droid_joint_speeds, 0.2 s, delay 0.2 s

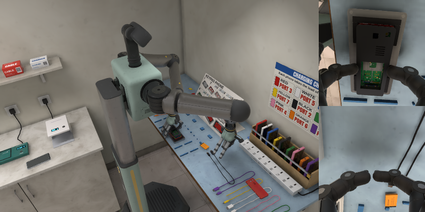R joints 92 50 -124 107 -58 -8 -50, 456 -289 924, 0 1 -100, -97 -25 0, 2, tips 0 -11 129, 23 103 129, 0 9 130, -23 103 129. L joints 74 12 -118 121 -72 -28 18, 262 53 888, -2 3 -100, 100 -1 -2, 40, tips 0 31 129, 23 -79 145, 0 -27 131, -23 -78 145. Torso joints 882. Base. Camera -286 -1140 2066, 29 75 -59, 90 -43 -10

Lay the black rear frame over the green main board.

[0.01, 0.01, 0.00, 0.01, -0.01, 0.00, 0.00, 0.97, 0.000, 0.000, 0.000, 0.000, 0.000, 0.000, 0.000, 0.000, 0.000, 0.000, 0.000, 0.000, 0.00, 0.00, 0.02, 0.01, -0.03, 0.00, 0.01, 0.80, 0.000, 0.000, 0.000, 0.000, 0.000, 0.000, 0.000, 0.000, 0.000, 0.000, 0.000, 0.000, -0.005, 0.000, 0.000, 0.00]
